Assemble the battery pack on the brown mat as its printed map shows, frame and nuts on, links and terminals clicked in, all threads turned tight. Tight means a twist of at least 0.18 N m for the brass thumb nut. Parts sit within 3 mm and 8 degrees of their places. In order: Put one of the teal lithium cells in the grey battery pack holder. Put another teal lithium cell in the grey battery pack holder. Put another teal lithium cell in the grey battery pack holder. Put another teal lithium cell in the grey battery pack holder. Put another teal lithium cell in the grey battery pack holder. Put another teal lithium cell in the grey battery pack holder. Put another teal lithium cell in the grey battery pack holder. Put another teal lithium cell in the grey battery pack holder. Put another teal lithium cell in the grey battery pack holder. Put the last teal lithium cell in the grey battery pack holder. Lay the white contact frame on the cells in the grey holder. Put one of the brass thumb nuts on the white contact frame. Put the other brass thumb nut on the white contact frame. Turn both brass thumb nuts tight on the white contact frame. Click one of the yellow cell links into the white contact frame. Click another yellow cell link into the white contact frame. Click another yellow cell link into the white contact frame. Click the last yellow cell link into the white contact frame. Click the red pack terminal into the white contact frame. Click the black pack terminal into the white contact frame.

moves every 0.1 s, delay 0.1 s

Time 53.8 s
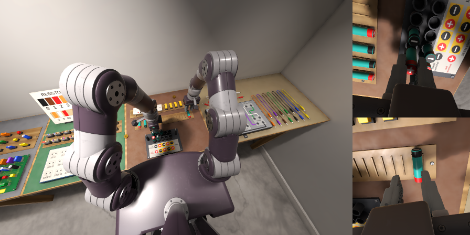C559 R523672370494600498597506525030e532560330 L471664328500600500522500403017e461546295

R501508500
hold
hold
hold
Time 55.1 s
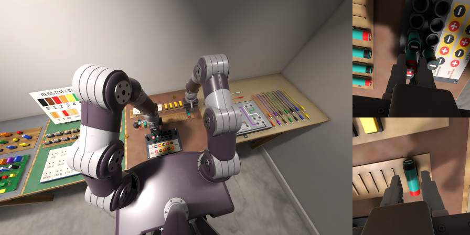C559 R523679371500600500597500522030e530564333 L471668328500600500522500403017e462549298

R500504499 L500505499
R500505499 L500504499
R500505499 L500504499
R500505499 L500504499
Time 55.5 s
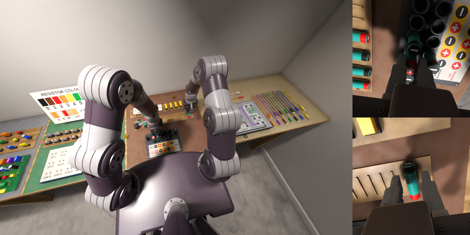C559 R524681372500600500597500522030e530565334 L471670328500600500522500403017e463550299

R499504499 L499504499
R499504499 L499504499
R500503499
R500503499 L500500499
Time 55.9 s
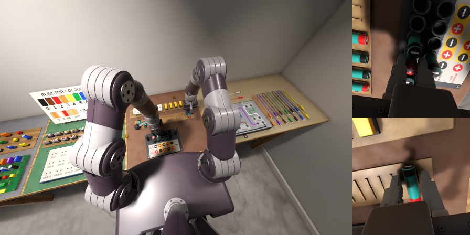C559 R523683371500600500597500522030e530567335 L471673328500600500522500403017e463552301

hold
hold
hold
R500499499500500500484 L500499499500500500510
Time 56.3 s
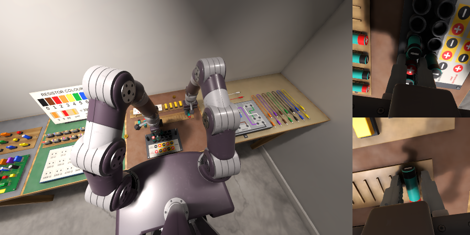C559 R523684372500600500597500522030e530567335 L471673328500600500522500403017e463552301

L500499499500500500508
R500500499
R500499499
R500498499 L500497499
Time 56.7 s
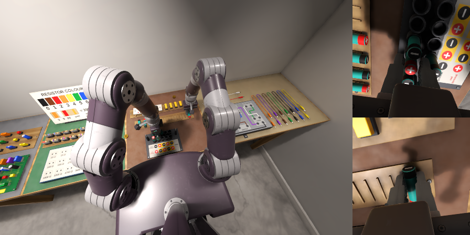C559 R524684372500600500597500522017e530567335 L471672328500600500522500403025e463552301

R499495499500500500496 L499493499
R497487497500502502500 L498482500501500499500
R493478494499505504500 L495471501501500497500
R483468486497510510500 L488460504502500491500
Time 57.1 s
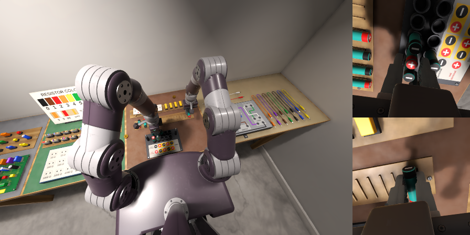C559 R522679370497600500598503519017e530564333 L470666328502600501522501403025e460547296

R473463479494516515500 L481456506503500484500
R466462475491523518500 L475455509505500475500
R463466474489527519500 L474458512507500469500
R462475475487531518500 L479464514508499469500
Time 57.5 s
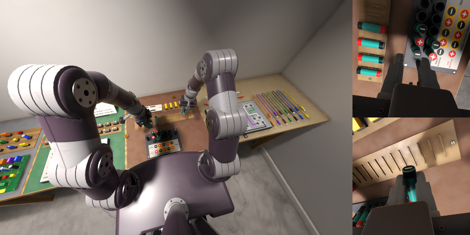C559 R510665362473596494596526488017e532554325 L461648332533594507522500403025e445539285

R464484476484532515500 L487474512507500474500
R466490477481533512500 L499488508504500481500
R467492478480533510500 L509499505503500488500
R466492477478533510500 L514505504502500492500
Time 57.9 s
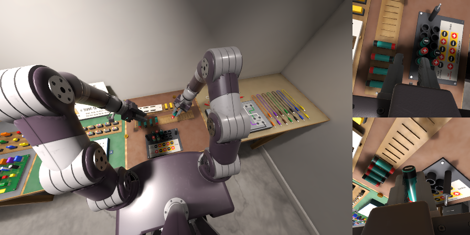C559 R495660352453588489573532440017e531552321 L460641336558580514522500403025e438541287

R467491477477532510500 L515506502502500493500e497506514
R467492477476530509500 L515506502502500494500e498506514
R469492479476528508500 L515507502501500494500e499508513
R475494482479522507500 L515508503501499494500e500510512
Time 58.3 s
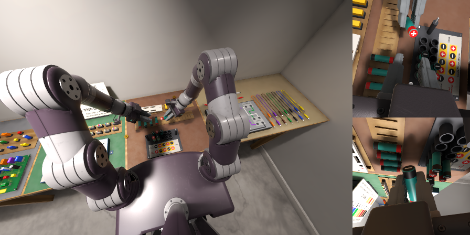C559 R482658344437576486537513408017e527553321 L466645338566574515522500402025e437545292

R482495487484516505500 L515509503501499495500e501509512
R490497492491509503500 L515510502e503509512
L514512502501500499500e504509512
R500499498 L510509501e503507509
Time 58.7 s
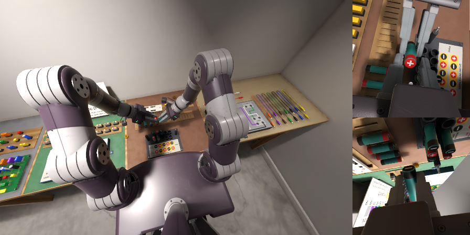C559 R477656340431571485522500402017e526553321 L472650339569571516523500403025e438548297

L507506500e502505506
Le501503503
L501500500
hold
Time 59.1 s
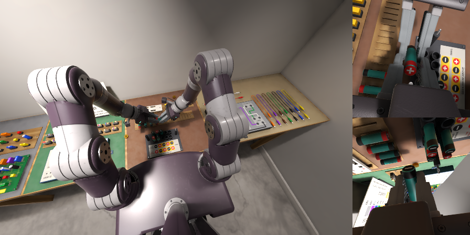C559 R477656340431571485522500402017e526553321 L473651340569571516523500403025e439549298

hold
L501499499500500500489
hold
hold
hold
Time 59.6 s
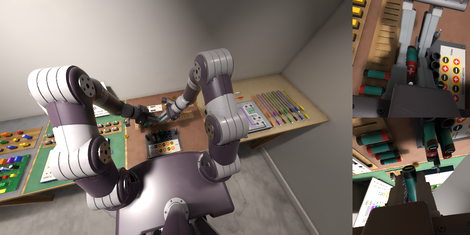C559 R477656340431571485522500402017e526553321 L474651340569571516523500403017e439549298

L500499499500500500496
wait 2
R500499499500500500513
hold
R501499499
R502498500
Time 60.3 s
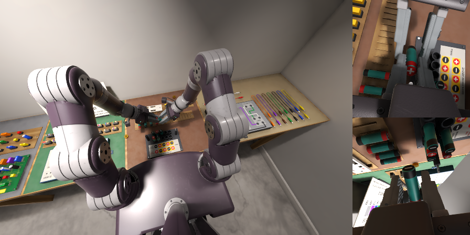C559 R477656340431571484522500402030e526553321 L474651340569571516523500403017e439549298

R507493501 L501499498500500501500
R512489502502499500500 L502500496499500504500
R519487502506494500500 L504501490498500510500
R523489503512488499500 L506502483496500517500
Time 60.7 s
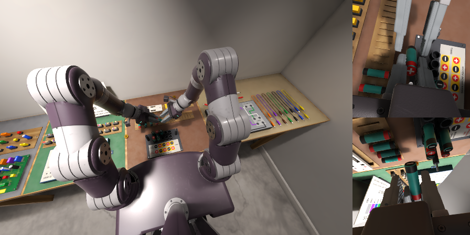C559 R482653341432571485525504403030e529550319 L474652338564575515523500403017e442548296

R526494503518481498500 L508503478494501524500
R526500503523475497500 L508503475493501528500
R526502503525472497500 L507502477494500527500
R526503503525470497500 L506501480494500524500
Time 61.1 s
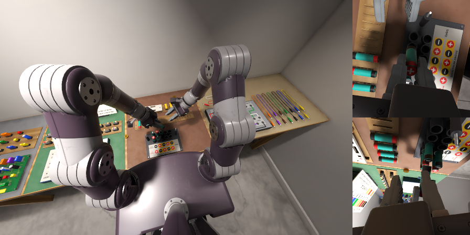C559 R492652343439578486554529421030e533548316 L477653329533594508523500403017e453541288

R527503503524469497500 L505501484495500519500
R526503502522469496500 L504501487496500515500
R525502502520470496500 L503502488497500512500
R522502502518473496500 L501504489498500511500
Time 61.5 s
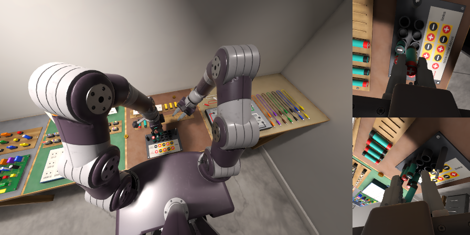C559 R503653344448585488582545464030e537546314 L479654324511599502522500403017e460539285

R516502501513480497500 L500510492498500508500
R510501500508487498500 L500517495499500505500
R504500500504494499500 L500521497499500503500
L499521499500500502500
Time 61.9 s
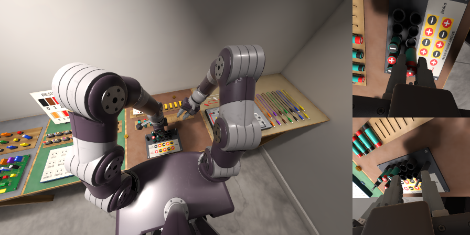C559 R508654345453587489588546488030e538546313 L479660322502600500522500402017e464543289

L499517499
L499511498500500501500
L500504498
L499501499
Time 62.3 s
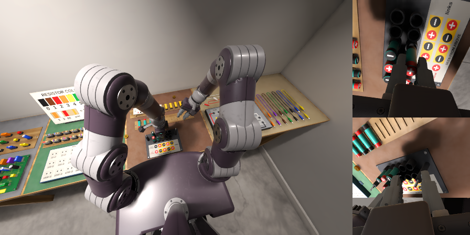C559 R508654345453588489588546488030e538546312 L479666321500600500522500402017e467546293

R500499499
hold
L500499499
L500501498
L500503498
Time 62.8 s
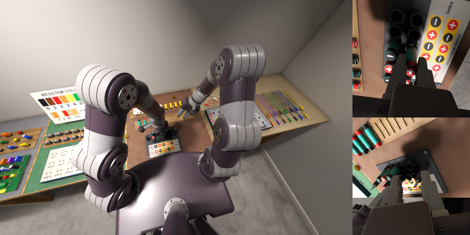C559 R508654345453588489588546488030e538546312 L479666322500600500522500402017e467546294

L500504499501500501500
L500504499
L500504499
L499505499
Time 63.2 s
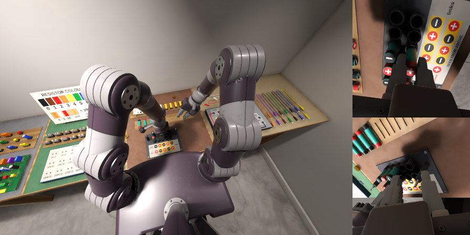C559 R508654345453588489588546488030e538546312 L479668321499600501522501402017e468547295

L499505499
L500505499
L500504499
L500505499
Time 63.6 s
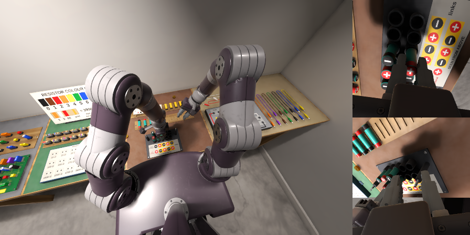C559 R508654345453588489588546488030e538546312 L479670321499600501522501402017e469549297

L500505499
L500505499
L500504499
L500503499
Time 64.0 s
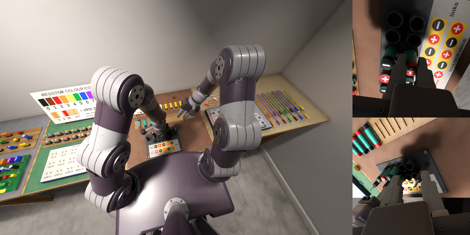C559 R508654345453588489588546488030e538546313 L480673321499600501522501402017e470551298

hold
hold
hold
R500499499503495500500 L500499499500500500510
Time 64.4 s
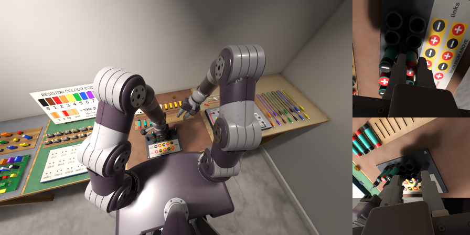C559 R508654345453588489588546488030e538546312 L480673321499600501522501402017e470551298

R500499499506489501500 L500499499500500500508
R500499499510481503500
R500499499514474504500
R499500499517469504500 L500498499
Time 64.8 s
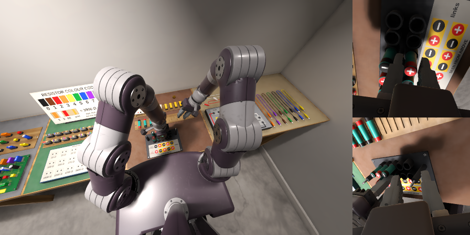C559 R508654345453587489586548517030e538546312 L480673321499600501522501402025e470551298

R499499499518467504500 L500494499
R499499499518466504500 L499484499
R500499499518466504500 L499474500500498500500
R499499498519465504500 L497470504500492500500
